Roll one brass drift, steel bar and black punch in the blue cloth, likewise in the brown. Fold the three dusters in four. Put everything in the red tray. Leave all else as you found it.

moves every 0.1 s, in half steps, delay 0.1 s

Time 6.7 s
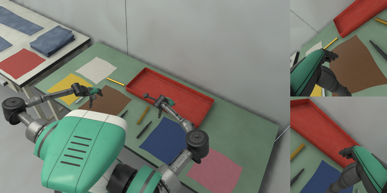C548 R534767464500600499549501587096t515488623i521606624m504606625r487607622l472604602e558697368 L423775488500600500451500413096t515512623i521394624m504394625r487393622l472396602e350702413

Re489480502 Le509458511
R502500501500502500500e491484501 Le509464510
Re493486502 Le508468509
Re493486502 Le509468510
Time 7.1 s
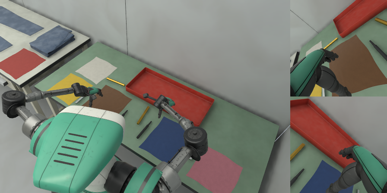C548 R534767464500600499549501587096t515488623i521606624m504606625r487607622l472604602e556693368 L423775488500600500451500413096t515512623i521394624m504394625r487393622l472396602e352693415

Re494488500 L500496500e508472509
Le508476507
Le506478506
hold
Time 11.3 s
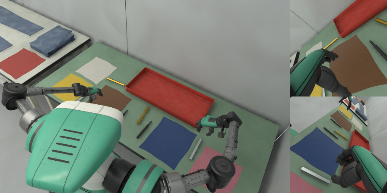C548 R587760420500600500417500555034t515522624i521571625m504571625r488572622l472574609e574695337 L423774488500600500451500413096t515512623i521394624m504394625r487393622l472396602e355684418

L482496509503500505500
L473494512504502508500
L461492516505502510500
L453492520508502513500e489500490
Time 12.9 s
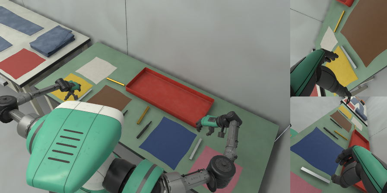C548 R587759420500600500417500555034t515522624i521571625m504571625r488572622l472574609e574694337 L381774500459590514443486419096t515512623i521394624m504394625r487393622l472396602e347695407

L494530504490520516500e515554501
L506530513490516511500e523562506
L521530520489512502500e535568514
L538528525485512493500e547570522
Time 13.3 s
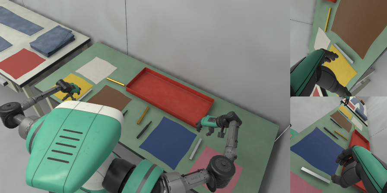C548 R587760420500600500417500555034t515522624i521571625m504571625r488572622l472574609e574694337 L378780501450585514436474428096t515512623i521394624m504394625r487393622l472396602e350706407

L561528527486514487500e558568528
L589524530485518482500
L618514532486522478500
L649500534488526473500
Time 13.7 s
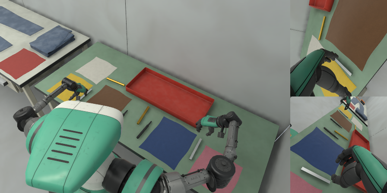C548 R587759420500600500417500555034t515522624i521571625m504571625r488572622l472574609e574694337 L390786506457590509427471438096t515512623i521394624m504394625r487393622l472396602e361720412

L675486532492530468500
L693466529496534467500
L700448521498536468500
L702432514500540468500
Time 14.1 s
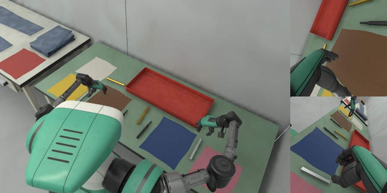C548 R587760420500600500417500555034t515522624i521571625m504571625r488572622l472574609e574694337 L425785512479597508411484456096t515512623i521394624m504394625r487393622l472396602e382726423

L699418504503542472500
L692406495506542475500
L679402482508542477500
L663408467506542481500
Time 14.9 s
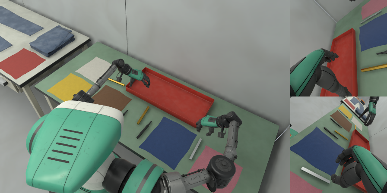C548 R587760420500600500417500555034t515522624i521571625m504571625r488572622l472574609e574694337 L497755504512599511402510516096t515512623i521394624m504394625r487393622l472396602e425712435

L517522443490532516500e539476496
L503522453491526514500e528482497
L498516463492520510500e522488499
L498510474493516508500e518486496
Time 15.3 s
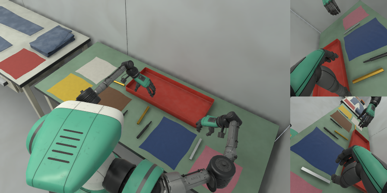C548 R587760420500600500417500555034t515522624i521571625m504571625r488572622l472574609e574694337 L502758491504600503408502539096t515512623i521394624m504394625r487393622l472396602e433707434

L497506484496510505500e513492498
L498504493e504496499
L499500497e499500502
hold
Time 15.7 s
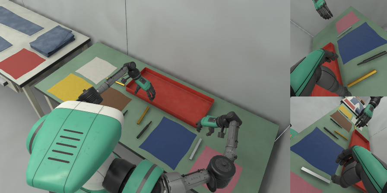C548 R587759420500600500417500555034t515522624i521571625m504571625r488572622l472574609e574694337 L502760487500600500411500546096t515512623i521394624m504394625r487393622l472396602e435705434

hold
hold
hold
R501500498 L500500500
R501508498e499528496 L500508500e503512499
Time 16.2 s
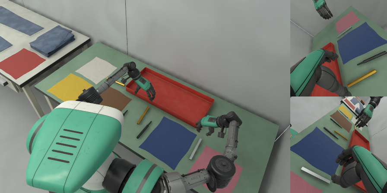C548 R587760420500600500417500555034t515522624i521571625m504571625r488572622l472574609e574694337 L502760487500600500411500546096t515512623i521394624m504394625r487393622l472396602e435705434

R500524500e497556495 L500524500e503532499
R501542498e497578495 L498542499499500502500e502554501
R502550501e497584497 L499552502e499564502
R502556501e496584499 L499556502e499568502
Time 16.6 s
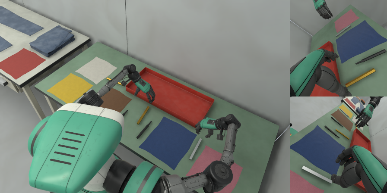C548 R587766420499600500417500555034t515522624i521571625m504571625r488572622l472574609e574703336 L501766487500600500411500546096t515512623i521394624m504394625r487393622l472396602e436711433

R500550500e498574499 L500550500e497566501
R500540500e501562498 L500540500e497560503
R500536500e503558499 L500536500e494558504
R500540500e503560499 L498540499e494560504
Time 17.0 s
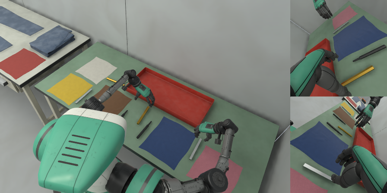C548 R587776420499600500417500555034t515522624i521571625m504571625r488572622l472574609e573719336 L502776487500600500411500546096t515512623i521394624m504394625r487393622l472396602e435724434

R500540500e503558499 L500538500e494562504
R500540500e503560499 L500540500e496562505
R500540500e503562499 L500540500e496562505
R498540499e503564499 L498540499e496564505
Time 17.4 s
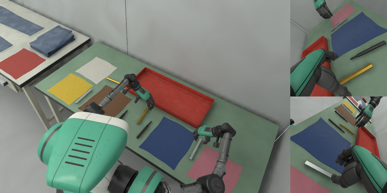C548 R587784420499600500417500555034t515522624i521571625m504571625r488572622l472574609e574731336 L502785487500600500411500546096t515512623i521394624m504394625r487393622l472396602e434736434

R500538500e502566501 L500538500e496564505
R500532500e502566501 L500532500e496564505
R500520500e500558500 L498520499e496556505
R500506500501500498500e497536501 L498504499
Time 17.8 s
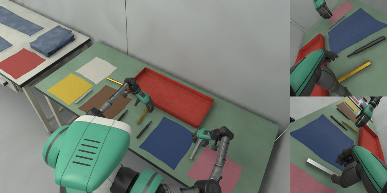C548 R587792420499600500417499555034t515522624i521571625m504571625r488572622l472574609e574744336 L502792487500600500411500546096t515512623i521394624m504394625r487393622l472396602e433750435

Re496514501
R499496497
hold
hold
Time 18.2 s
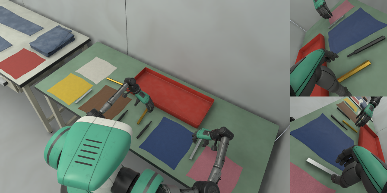C548 R587792420500600500417500555034t515522624i521571625m504571625r488572622l472574609e574749336 L501792487500600500411500546096t515512623i521394624m504394625r487393622l472396602e433753436

R500506500 L500506500t500497501i500503501m500503500r500503500l500502501
R498510499 L498510499t500492501i500508501m500509500r500509500l500506503
R496514499 L497514497t500488501i500511501m500512500r500512500l500508504
R497516497500498500500 L497516495501498498500t500488500i500512500m500512500r500512500
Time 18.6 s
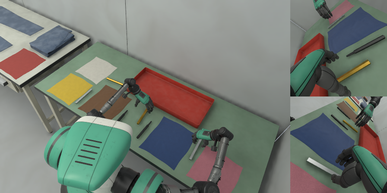C548 R587793420500600500417500555034t515522624i521571625m504571625r488572622l472574609e573749335 L501793487500600500411500546090t515506624i521401626m504400625r488400622l472400604e433754436

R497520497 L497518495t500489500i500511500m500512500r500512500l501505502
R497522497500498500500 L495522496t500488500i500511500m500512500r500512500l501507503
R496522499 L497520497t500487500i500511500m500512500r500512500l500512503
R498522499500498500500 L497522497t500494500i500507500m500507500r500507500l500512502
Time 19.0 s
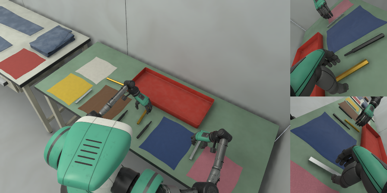C548 R586797420500600500416500554034t515522624i521571625m504571625r488572622l472574609e573751335 L501797486500600500411500545060t515491624i521416626m504416625r488416622l473408608e432756435

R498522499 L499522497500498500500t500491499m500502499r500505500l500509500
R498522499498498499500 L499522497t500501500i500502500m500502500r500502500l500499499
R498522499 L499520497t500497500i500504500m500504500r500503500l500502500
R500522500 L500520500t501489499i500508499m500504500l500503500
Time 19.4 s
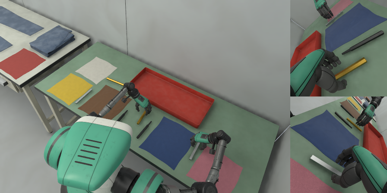C548 R586801420500600500415500553034t515522624i521571625m504571625r488572622l472574609e572752336 L500801486500600500411500545048t515484624i521422626m504422625r488422622l472418609e431758434

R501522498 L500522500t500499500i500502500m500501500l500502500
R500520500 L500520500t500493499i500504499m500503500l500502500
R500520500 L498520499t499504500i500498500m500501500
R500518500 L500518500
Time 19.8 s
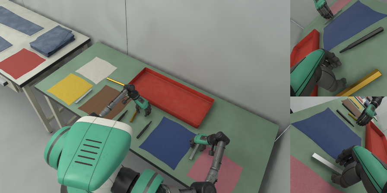C548 R586806419500600499415500553034t515522624i521571625m504571625r488572622l472574609e571753336 L500806486500600500411500545036t515477624i521427625m504425625r488424622l472421609e431758433

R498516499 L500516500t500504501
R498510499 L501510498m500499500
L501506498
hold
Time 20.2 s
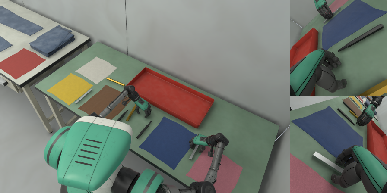C548 R586809419500600499415501553034t515522624i521571625m504571625r488572622l472574609e571754337 L500809486500600500411500545042t515482625i521425625m504425625r488424622l472422609e432759433

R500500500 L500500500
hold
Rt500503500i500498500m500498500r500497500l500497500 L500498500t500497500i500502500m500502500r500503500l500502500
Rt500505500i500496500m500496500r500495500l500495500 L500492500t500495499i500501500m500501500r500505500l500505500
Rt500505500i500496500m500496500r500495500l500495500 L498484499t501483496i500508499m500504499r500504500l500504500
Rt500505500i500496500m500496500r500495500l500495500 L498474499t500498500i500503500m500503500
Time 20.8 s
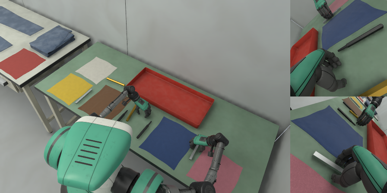C548 R586809419500600499415501553029t515525624i521569625m504570625r488569622l472571609e571754337 L501808486500600500411500545038t515479624i521426625m504426625r488427622l472424609e432759433

Rt500504500i500496500m500495500r500495500l500495500 L496470499t500492499i500505500m500503500
Rt500504500i500496500r500495500l500495500 L496468501t499507502i500499501m500500501
Rt500504500i500495500m500495500r500495500l500495500 L494470500m500500501
Rt500504500i500495500m500495500r500499500l500495500 L489474502i500498500
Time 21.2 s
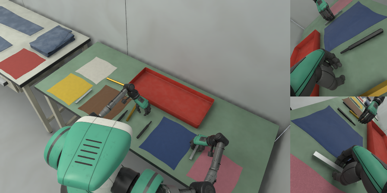C548 R586809419500600499415501553018t515531624i521564625m504564625r488563622l472565609e571754337 L500803486500600500411500545026t515471623i521431625m504429625r488429622l472426609e431759433

Rt500504500i500495500m500495500r500501500l500495500 L484480505498498499500t500502500m500501500
Rt500504500i500499500m500495500l500495500 L474484508
Rt501507498i500496499m500499499r500498499 L465488511499498502500
Rt502522491i499489496m500496497r500496499 L459492514499498502500
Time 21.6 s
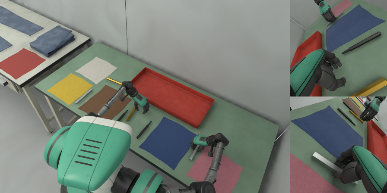C548 R586809420500600499415500553011t515533625i521560626m504559626r488562622l472558609e571754337 L497798487501600500410501544033t515477624i521429625m504429626r488429622l472426609e428758434

Rt504534483i499482492m500492495r500495498 L462494512500498500500
Rt505535481i499480491m501489495r500496499 L459498514500498500500
Ri499478490m501488495l500499500 L458502513500498500500
Rt504533482r501496499 L458508513500498500500
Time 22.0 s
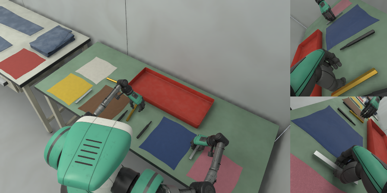C548 R586809419500600499415501553008t516537623i521560625m504560625r487560621l472557609e571754337 L489797489500600500410500543033t515477624i521429625m504429626r488429622l472426609e424759435

Rt503533483 L463512511500496500500
L474514508
L486514504
L496514501
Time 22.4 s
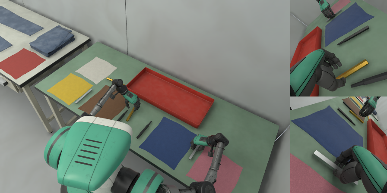C548 R586809419500600499415501553008t516537623i522560625m504559625r488559621l472556609e571754337 L481799492500600500409500541033t515477624i521429625m504429626r488429622l472426609e419760435

L500514500
L500510500
hold
hold
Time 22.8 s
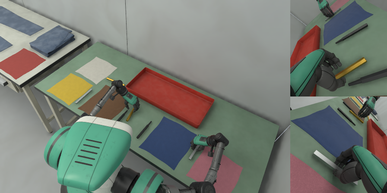C548 R586809419500600499415501553008t516537623i522560625m504559625r488559621l472556609e571754337 L481802492500600500409500541033t515477624i521429625m504429626r488429622l472426609e419761434

hold
R500492500 L500502500
R500484500 L500504500
R500472500 L500506500
R498464499 L498508499
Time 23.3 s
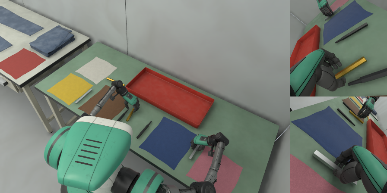C548 R586807419500600499415501553008t516537623i522560625m504559625r488559621l472556609e571754337 L481803492500600500409500541033t515477624i521429625m504429626r488429622l472426609e419761434

R496460501502502501500 L498510499
R494462500502504501500 L498510499
R491470501500516500500 L500508500
R486476504500530500500 L500508500
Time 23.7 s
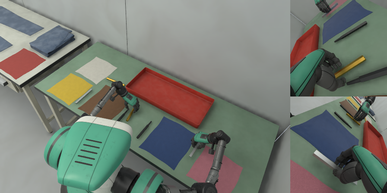C548 R585800420500600500416500555008t516537623i522560625m504559625r488559621l472556609e572752335 L481805492500600500409500541033t515477624i521429625m504429626r488429622l472426609e419761434

R477482505499536502500 L501506498
R471482505499538502500 L499504497
R463484509500538500500e505498460 L498502499
R461486510502538501500e505496461 L497502501
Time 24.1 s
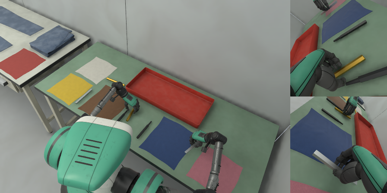C548 R581797421500600499433500574008t516537623i522560625m504559625r488559621l472556609e573753328 L481806492500600500409500541033t515477624i521429625m504429626r488429622l472426609e419762434

R458488511502536501500e503498467 L500502500
R456490511500536500500 L501504498
R454492510500538500500t502533483i497477489r500496499
R457494509502538501500 L500502500
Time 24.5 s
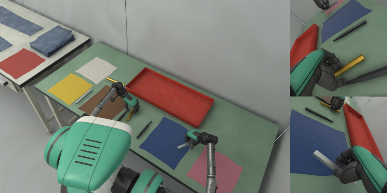C548 R572795423500600500454500589008t516537623i523560625m504559625r488559621l472556609e573753321 L481807492500600500409500541033t515477624i521429625m504429626r488429622l472426609e419761434

R459494509502536501500 L500502500
R461496508500536500500 L500502500
R464498507499536502500 L498502499
R462500506499534502500 L498502499
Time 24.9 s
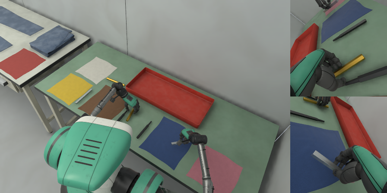C548 R564794425500600500478500598008t516537624i525559625m504560626r488558621l472556609e573754318 L481807492500600500409500541033t515477624i521429625m504429626r488429622l472426609e420761434

R462500506500534500500 L498502499
R462498506500534500500 L500502500
R464500507500534500500m500487493r501496499
R465502505500534500500 L500502500
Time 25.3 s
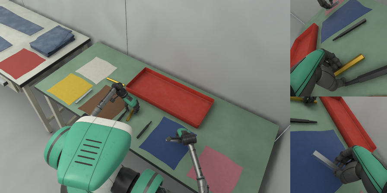C548 R557794426500600500502500600008t516537624i525559625m504560626r488558621l472556609e572756319 L481808492500600500409500541033t515477624i521429625m504429626r488429622l472426609e420762434

R463504504500534500500
R463504504500534500500
R460506506502534501500
R462506506500534500500 L498500499
